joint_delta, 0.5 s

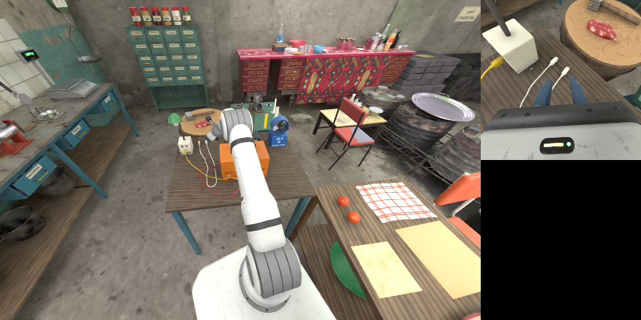R joints 11 60 69 68 24 77, 876 -68 104, 68 25 -69, 50 -85 18, 34. Torso joints 523. Base. Camera -2 116 757, 64 -30 -70, -42 -91 0

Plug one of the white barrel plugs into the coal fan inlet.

R445557440504403717500 B500500500
